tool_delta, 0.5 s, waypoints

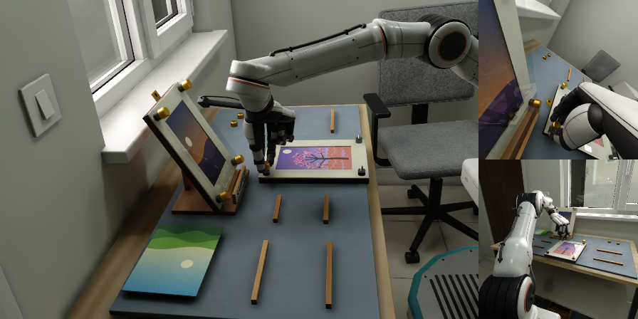R 4 563 1048, -2 100 -1, 28 1 96, 13, tips 24 48 177, 33 80 177, 10 85 179, -14 61 79, -31 60 73. Base. Camera 632, -5 47 88, 99 10 0

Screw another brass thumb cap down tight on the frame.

R499498502501499507498t499500500i500500500m500500500r500500500l501500500 B500500500
